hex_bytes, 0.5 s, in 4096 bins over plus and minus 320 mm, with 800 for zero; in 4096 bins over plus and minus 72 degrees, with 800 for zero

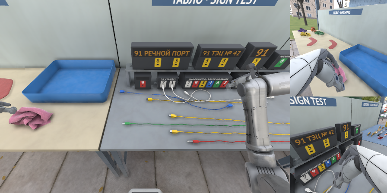R 450 409 491, -36 77 53, 82 0 57, 14, tips 16 29 123, 18 73 123, 7 47 80, -11 44 71. L -557 392 317, 27 77 58, 91 0 -42, 15, tips 16 -29 122, 18 -73 124, 7 -47 80, -11 -43 72. Base. Head 0 46. Camera 1434, 0 72 69, 100 0 0

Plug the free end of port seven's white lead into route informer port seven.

800800800800800800DBC800800800800800800800800800800800800800800800800800800DC2800800800800800800800800800800800800800A54803800800
